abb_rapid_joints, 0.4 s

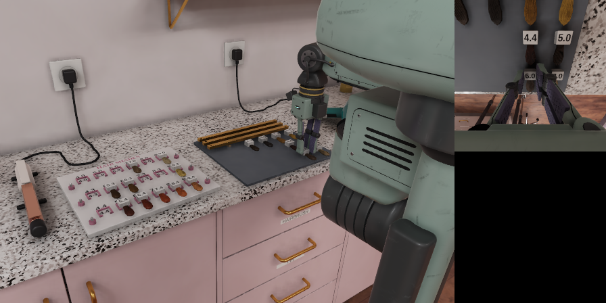R joints 89 98 -82 104 -80 96 19, 620 -293 33, 0 1 -100, -6 -100 -1, 21. Torso joints 565. Base. Camera 0 416 476, 73 -52 -45, -58 -82 1
MoveAbsJ [89.1,97.7,-82.1,103.5,-80.3,95.9,18.8], vmax, fine, tool0;
g_MoveTo 21.3;
Set_torso [565.4];
Set_base [0.0,0.0,0.0];

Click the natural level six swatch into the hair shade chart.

MoveAbsJ [88.8,99.0,-80.7,102.9,-78.8,97.0,18.9], vmax, fine, tool0;
g_MoveTo 11.8;
Set_base [-0.1,-0.1,0.0];
